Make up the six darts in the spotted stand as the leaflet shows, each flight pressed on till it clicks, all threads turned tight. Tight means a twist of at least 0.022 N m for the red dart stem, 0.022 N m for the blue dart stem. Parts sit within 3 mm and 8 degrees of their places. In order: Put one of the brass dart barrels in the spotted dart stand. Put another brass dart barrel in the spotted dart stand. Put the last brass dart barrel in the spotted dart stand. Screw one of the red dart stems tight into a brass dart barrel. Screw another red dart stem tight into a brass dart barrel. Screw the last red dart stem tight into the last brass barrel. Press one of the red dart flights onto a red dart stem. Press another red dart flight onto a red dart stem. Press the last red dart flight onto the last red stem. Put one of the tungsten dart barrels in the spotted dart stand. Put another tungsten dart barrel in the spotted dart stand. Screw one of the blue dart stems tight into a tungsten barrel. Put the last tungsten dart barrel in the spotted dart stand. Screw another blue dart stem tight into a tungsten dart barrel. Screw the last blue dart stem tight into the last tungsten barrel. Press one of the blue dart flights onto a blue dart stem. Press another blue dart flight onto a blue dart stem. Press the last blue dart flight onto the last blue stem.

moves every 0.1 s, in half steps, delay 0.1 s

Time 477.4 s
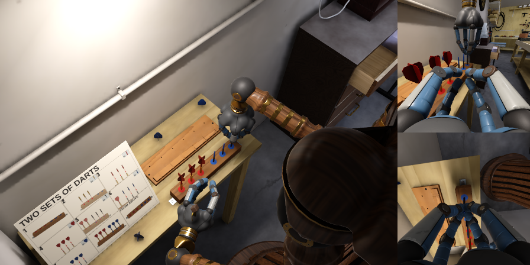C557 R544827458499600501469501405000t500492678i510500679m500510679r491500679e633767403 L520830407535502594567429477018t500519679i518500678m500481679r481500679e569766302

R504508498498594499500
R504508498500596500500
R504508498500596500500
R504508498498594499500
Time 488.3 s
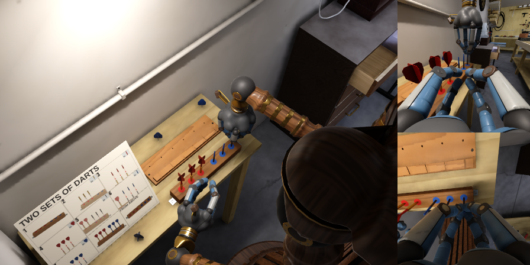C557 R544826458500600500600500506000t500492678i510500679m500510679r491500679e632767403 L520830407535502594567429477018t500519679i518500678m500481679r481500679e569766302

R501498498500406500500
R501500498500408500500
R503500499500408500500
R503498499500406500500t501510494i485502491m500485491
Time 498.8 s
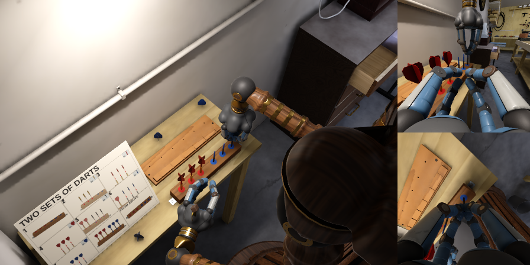C557 R544827458499600500563500423000t500492678i510500679m500510679r491500679e633767403 L520830407535502594567429477018t500519679i518500678m500481679r481500679e569766302

R503506499500560500500
R504506498500586500500
R503506499500594500500
R503506499500596500500
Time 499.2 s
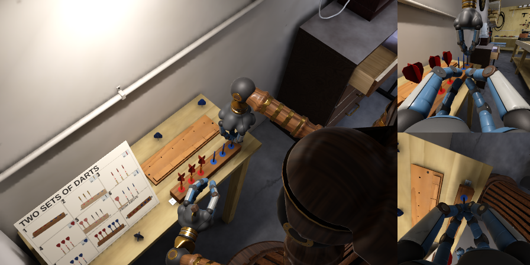C557 R544828458499600501513501401000t500492678i510500679m500510679r491500679e633767403 L520830407535502594567429477018t500519679i518500678m500481679r481500679e569766302

R504506498500596500500
R502506497500596500500t501509495i485501491r515501491
R502506497500596500500
R503506499498596499500
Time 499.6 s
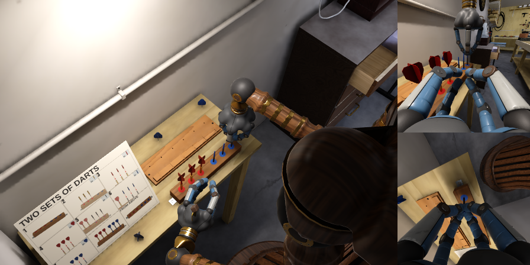C557 R544828458500600501445501417000t500492678i510500679m500510679r491500679e633767403 L520830407535502594567429477018t500519679i518500678m500481679r481500679e569766302

R503506499498596499500
R503506499500596500500
R504506498500594500500
R504506498500594500500
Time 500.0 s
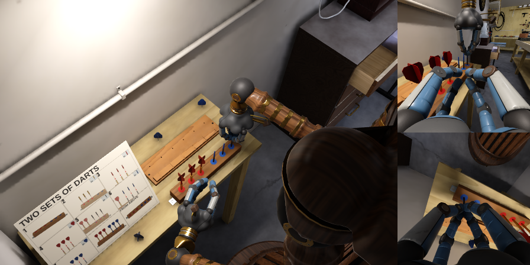C557 R544828458500600501404500473000t500492678i510500679m500510679r491500679e632767404 L520830407535502594567429477018t500519679i518500678m500481679r481500679e569766302

R504506498500596500500
R504506498500596500500
R504506498497596501500
R503506499497596501500
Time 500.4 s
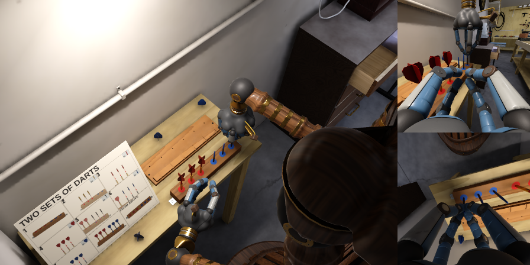C557 R544828458500600500414500551000t500492678i510500679m500510679r491500679e632767404 L520830407535502594567429477018t500519679i518500678m500481679r481500679e569766302

R503506499500596500500
R504506498500596500500
R505506496500594500500
R504506498500594500500
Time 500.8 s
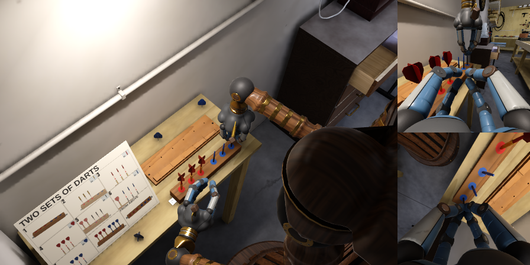C557 R544828458500600500460500592000t500492678i510500679m500510679r491500679e632767404 L520830407535502594567429477018t500519679i518500678m500481679r481500679e569766302

R504506498500596500500
R504506498499596502500
R504506498499596502500
R503506499498596499500
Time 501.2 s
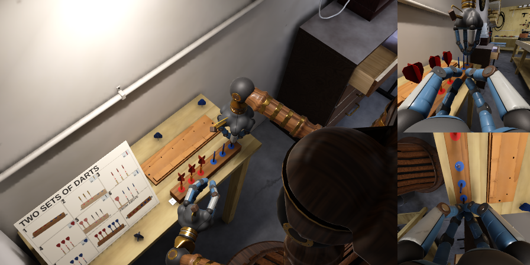C557 R544828458500600500530500595000t500492678i510500679m500510679r491500679e632767404 L520830407535502594567429477018t500519679i518500678m500481679r481500679e569766302

R503506499498596499500
R504506498500594500500
R504506498500594500500
R504506498500596500500
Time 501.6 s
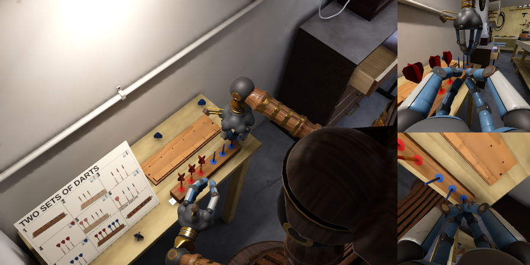C557 R544828458500600500585500553000t500492678i510500679m500510679r491500679e632767404 L520830407535502594567429477018t500519679i518500678m500481679r481500679e569766302

R504506498500596500500
R504506498500596500500
R504506498500596500500
R504506498500588500500
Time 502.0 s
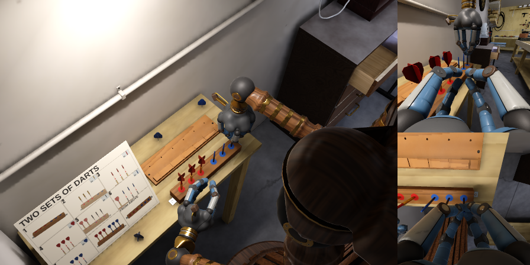C557 R544828458500600500599500484000t500492678i510500679m500510679r491500679e632767404 L520830407535502594567429477018t500519679i518500678m500481679r481500679e569766302

R502506497500556500500
hold
R504506498500504500500
hold
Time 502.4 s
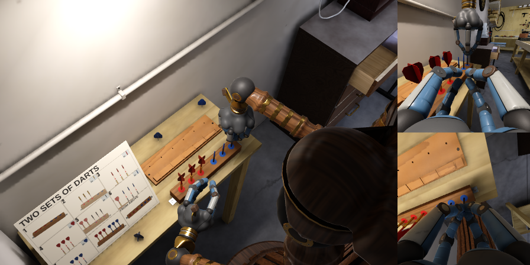C557 R544828458500600500592500461000t500492678i510500679m500510679r491500679e632767404 L520830407535502594567429477018t500519679i518500678m500481679r481500679e569766302

R503504499
R503500499
R504494498500494500500
R504494498500462500500
R501496498500426500500
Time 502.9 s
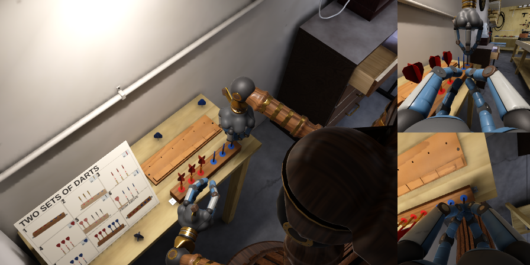C557 R544827458500600500594500466000t500491678i510500679m500510679r491500679e633767403 L520830407535502594567429477018t500519679i518500678m500481679r481500679e569766302

R501498498500410500500
R501498498500406500500
R503498499500406500500
R503498499499408502500
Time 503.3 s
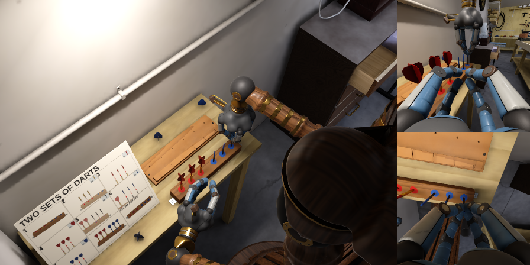C557 R544827458500600500594500533000t500491678i510500679m500510679r491500679e632767404 L520830407535502594567429477018t500519679i518500678m500481679r481500679e569766302

R503500499499408502500
R503500499500406500500t501509495m500484491
R501500498500406500500
R501498498500408500500
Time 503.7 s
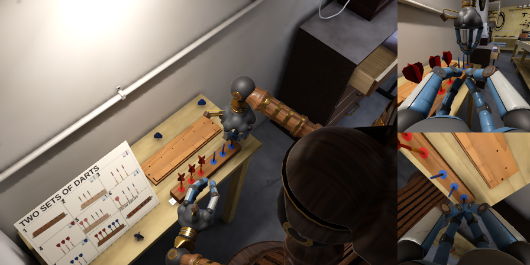C557 R544827458500600499550501587000t500491678i510500679m500510679r491500679e632767404 L520830407535502594567429477018t500519679i518500678m500481679r481500679e569766302

R501498498500408500500
R503498499500408500500
R503500499500406500500
R501500498500406500500
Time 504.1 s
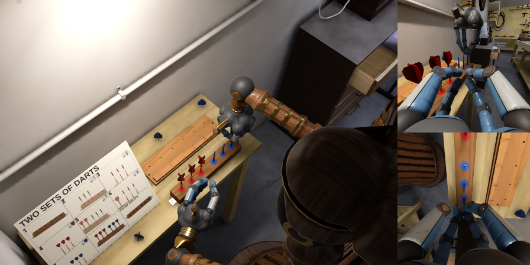C557 R544827458501600500481501598000t500491678i510500679m500510679r491500679e632767404 L520830407535502594567429477018t500519679i518500678m500481679r481500679e569766302

R501500498500408500500
R501498498500408500500
R503498499500406500500
R503498499500406500500
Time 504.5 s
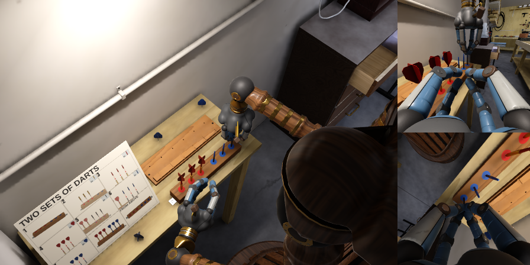C557 R544827458501600500421501562000t500491678i510500679m500510679r491500679e632767404 L520830407535502594567429477018t500519679i518500678m500481679r481500679e569766302

R501500498500408500500
R501500498500408500500
R503498499500406500500
R503498499500406500500
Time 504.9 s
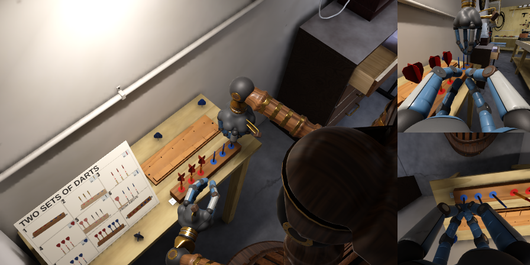C557 R544827458501600500400501495000t500491678i510500679m500510679r491500679e632767404 L520830407535502594567429477018t500519679i518500678m500481679r481500679e569766302

R501498498500408500500
R501498498500408500500
R503498499502406501500
R503500499502406501500
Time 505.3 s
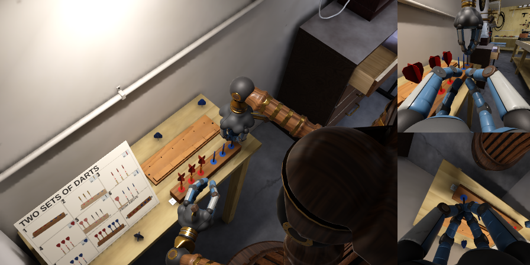C557 R544827458500600500428501431000t500491678i510500679m500510679r491500679e633767404 L520830407535502594567429477018t500519679i518500678m500481679r481500679e569766302

R501500498500408500500
R501498498500408500500
R503498499500408500500
R503500499500414500500
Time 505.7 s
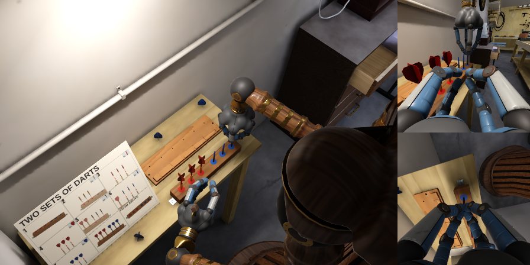C557 R544827458500600500491500400000t500491678i510500679m500510679r491500679e633767403 L520830407535502594567429477018t500519679i518500678m500481679r481500679e569766302

R501504498502446501500
R501510498502488501500
R503508499500538500500
R503506499500578500500
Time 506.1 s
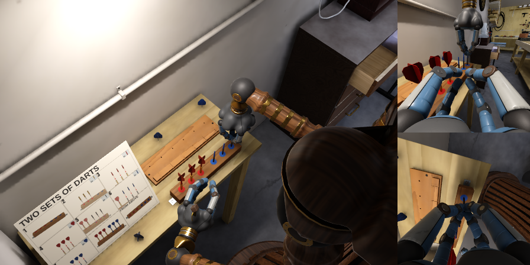C557 R544828458500600501518501402000t500492678i510500679m500510679r491500679e633767403 L520830407535502594567429477018t500519679i518500678m500481679r481500679e569766302

R503506499500594500500t501509495i486502492m500484490
R503506499500598500500
R503506499500598500500
R504506498500598500500
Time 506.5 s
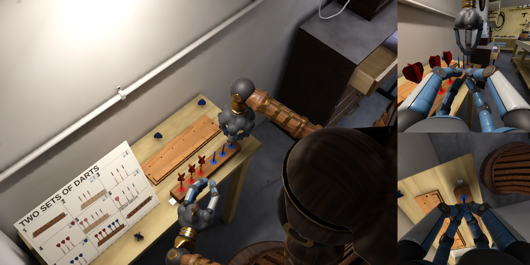C557 R544828458500600501451501413000t500491678i510500679m500510679r491500679e633767403 L520830407535502594567429477018t500519679i518500678m500481679r481500679e569766302

R504506498500598500500
R504506498499598502500
R503506499499598502500
R503506499498598499500
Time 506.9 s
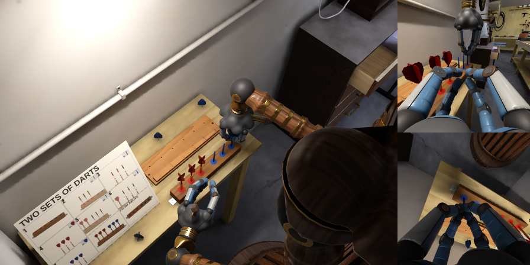C557 R544828458500600501405500468000t500491678i510500679m500510679r491500679e633767403 L520830407535502594567429477018t500519679i518500678m500481679r481500679e569766302

R503506499498596499500
R504506498500596500500
R504506498500598500500
R502506497500598500500
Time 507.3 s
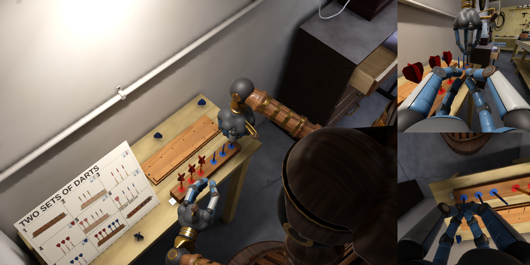C557 R544828458500600501408500539000t500492678i510500679m500510679r492501679e632767404 L520830407535502594567429477018t500519679i518500678m500481679r481500679e569766302

R503506499500598500500t501509495r515500491
R503506499499598502500t501509495i486504492m498484490r515499491
R504506498499598502500t501509495r515498491
R504506498498598499500t501509495i486505491m497484490
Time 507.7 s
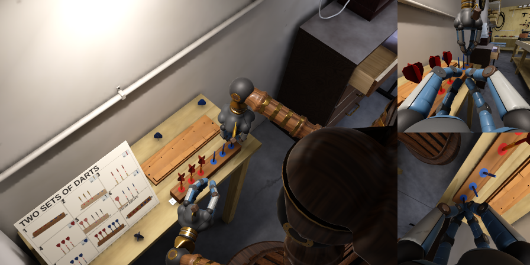C557 R544828458500600500457500590000t500492678i510499679m501510679r492501679e632767404 L520830407535502594567429477018t500519679i518500678m500481679r481500679e569766302

R504506498498598499500t501509495
R504506498500598500500t502509494i485506491m496484490r515498491
R504506498500598500500t502509494r514497491
R504506498500596500500t502509495
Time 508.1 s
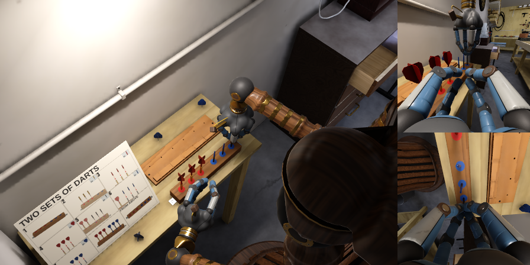C557 R544828458501600500529500596000t500492678i510499679m501510678r492501679e632767404 L520830407535502594567429477018t500519679i518500678m500481679r481500679e569766302

R503506499500596500500t502509495
R504506498500598500500t502509495
R504506498500598500500t502509495
R504506498500598500500t502510495i486506492
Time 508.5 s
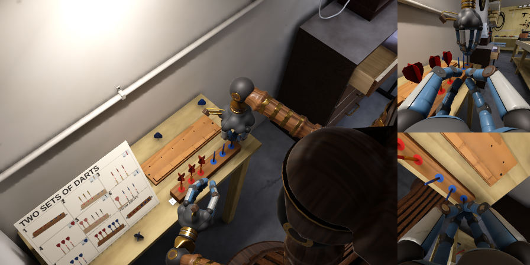C557 R544828458500600500585500553000t500491678i510499679m501509678r492500679e632767404 L520830407535502594567429477018t500519679i518500678m500481679r481500679e569766302

R504506498500598500500t502510495
R504506498500580500500t502510495
R503506499500542500500t502510494m496485491r515497491
Rt502509494
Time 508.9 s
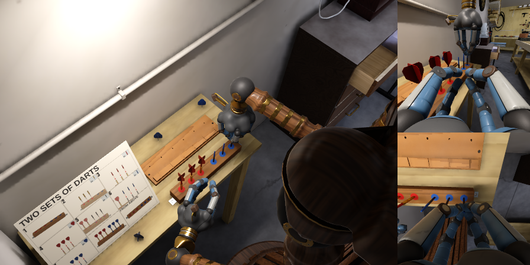C557 R544828458500600500600500494000t500492679i510500679m501510678r492500679e632767404 L520830407535502594567429477018t500519679i518500678m500481679r481500679e569766302

Rt502509494i486506492
R504506498t502509495
R504504498500500500500t501505497i492503496m498491495r508498496
R504498498t500501500i499500500m500499500r501500500
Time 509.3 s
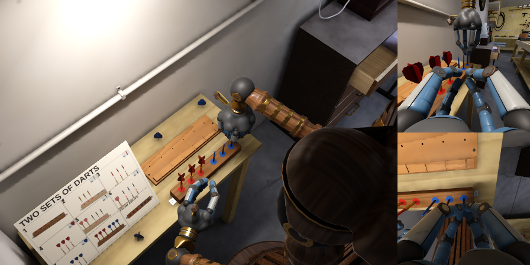C557 R544828458500600500600500492000t500491679i510500679m500510678r491500679e632767404 L520830407535502594567429477018t500519679i518500678m500481679r481500679e569766302

R504494498t500499500i501500500m500501500r499500500
Rt500499499i501500499m500501499r499500499
R501498498500482500500t500498499i502501499m500502499r498500499
R501502498500444500500t500498500i503501500m500502500
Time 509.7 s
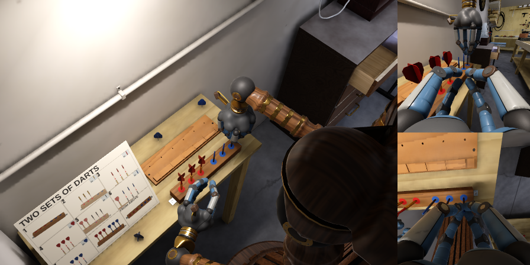C557 R544827458500600500600500498003t500489678i512499679m500512678r489500679e632767404 L520830407535502594567429477018t500519679i518500678m500481679r481500679e569766302

R501502498499416502500t500495500i505501500m500505500r495500500
R503502499499406502500i503500500m500503500
R503502499500404500500t500497500
R503504499500404500500
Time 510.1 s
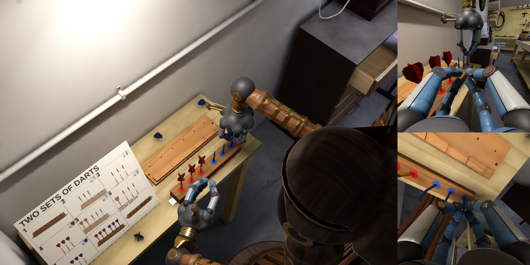C557 R544828458500600499579500562012t500484678i516500679m500516678r485500679e632767404 L520830407535502594567429477018t500519679i518500678m500481679r481500679e569766302

R500502500502406501500
R500502500502406501500
R501502498500422500500
R503500499500460500500
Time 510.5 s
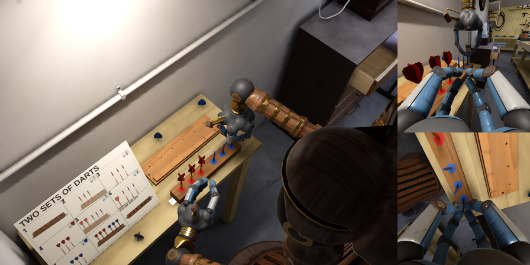C557 R544829458500600500523500597012t500484679i516500679m500516678r484500679e632767404 L520830407535502594567429477018t500519679i518500678m500481679r481500679e569766302

hold
hold
Rt500502500i498500500m500499500r502500500
Rt500505500i495500500m500496500r505500500
hold
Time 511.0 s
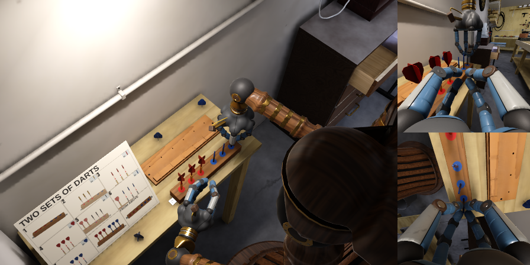C557 R544829458500600500519500598010t500485679i515500679m500515678r485500679e632767404 L520830407535502594567429477018t500519679i518500678m500481679r481500679e569766302

Rt500505500i495500500m500496500r506500500
Rt500505500i494500500m500495500r506500500
Rt500506500i493500499m500494500r506500499
Rt500501499i497500498m500498499r504500498
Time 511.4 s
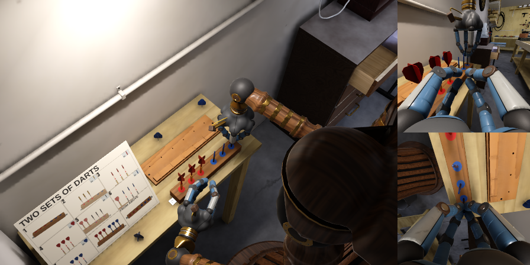C557 R544829458500600500519500598002t500490680i511500680m500512680r489500681e632767404 L520830407535502594567429477018t500519679i518500678m500481679r481500679e569766302

Rt500505496i492500494m500493495r509500494
Rt500509494i486500491m500487491r514499491
R501500498t500511493i483500489m499484490r517499489
Ri483500490
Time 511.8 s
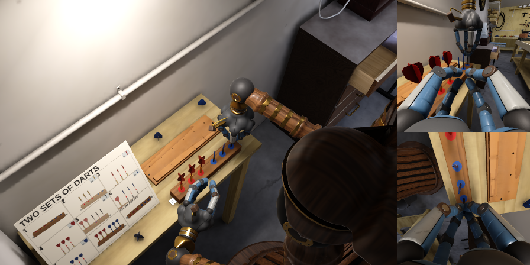C557 R544829458500600500519500598000t500491679i510500679m501511679r491500679e632767404 L520830407535502594567429477018t500519679i518500678m500481679r481500679e569766302

Rt500510494
Rr516500490
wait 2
R503508499500502500500
R503516499500508500500
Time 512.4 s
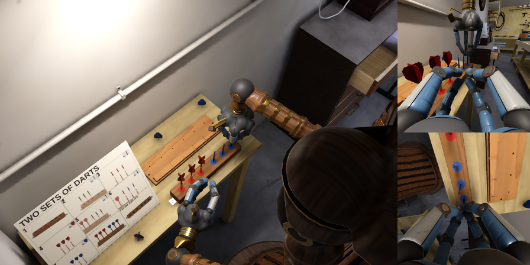C557 R544829458500600500519500598000t500491678i510500679m500510678r491500679e632767404 L520830407535502594567429477018t500519679i518500678m500481679r481500679e569766302

R504514498500540500500
R504514498500576500500
R504514498500592500500
R504514498498594499500
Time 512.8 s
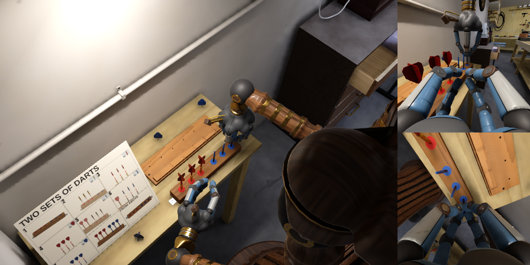C557 R544830458500600500568500573000t500492678i510498679m502510678r491501679e632767404 L520830407535502594567429477018t500519679i518500678m500481679r481500679e569766302

R505514496498588499500
R505514496500556500500
R507514497500520500500
hold
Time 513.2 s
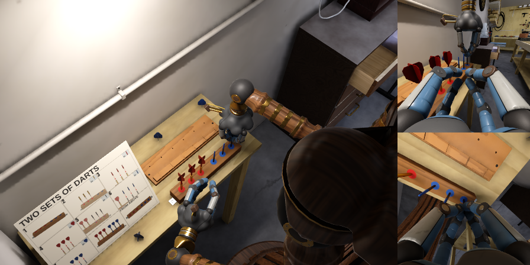C557 R544830458500600500589500546000t500492678i510498679m503510678r492503678e632767404 L520830407535502594567429477018t500519679i518500678m500481679r481500679e569766302

hold
R504506498498502499500t500507496i487502493m498489494r512498494
R506500499498504499500t500503499i496501498m499496498r504499498
R506500499t500499500i501500500m500501500r499500500
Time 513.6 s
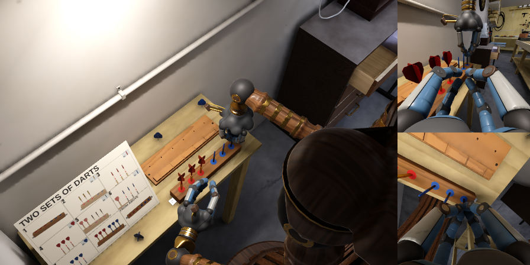C557 R544829458500600500589500545000t500491679i511498679m504511679r491503679e632767404 L520830407535502594567429477018t500519679i518500678m500481679r481500679e569766302

hold
Rt500498499i501500499m500501499r498500499
Rt500498499i502500499m499502499r498500499
Rt500494500i505501500m499506500r494499500
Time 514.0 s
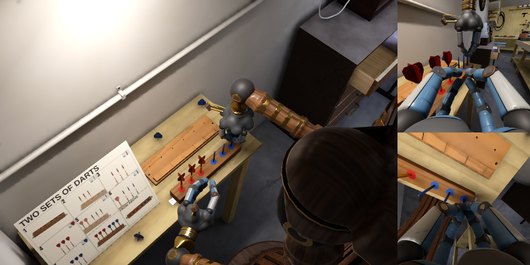C557 R544829458500600500589500545004t500489678i513497679m504512678r489503678e633767404 L520830407535502594567429477018t500519679i518500678m500481679r481500679e569766301

Ri506502500m498506500r494498500
Rt500497501i502502500m498503501r496498501
Rt500497501i503501500m498502501r496499501
hold
Rt500498500m499501500r498499500
